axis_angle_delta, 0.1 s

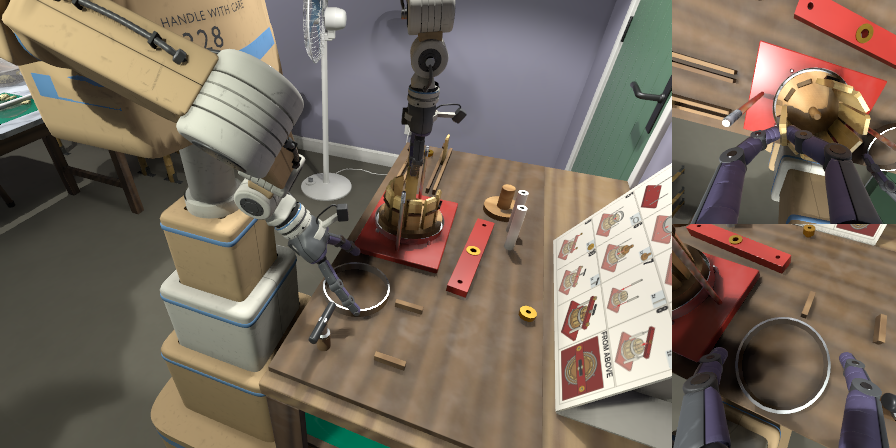R 357 -88 870, 61 21 -77, 32 -95 0, 126, tips 0 -75 146, 0 74 147. L 397 188 960, 0 2 -100, 29 -96 -2, 2, tips 0 9 146, 0 -10 147. Base. Camera 516 -590 1394, -29 74 -61, 93 36 0

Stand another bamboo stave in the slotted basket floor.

right position: 0.0 -0.1 0.0; thumb: 0.0 0.0 0.0
left position: -0.1 -0.2 -0.2; rotation: 0.98 0.20 0.01 1.1; gripper: 0.0; thumb: 0.0 -1.8 -1.0; index: 0.0 2.8 -1.6
base: 0.0 0.0 0.0
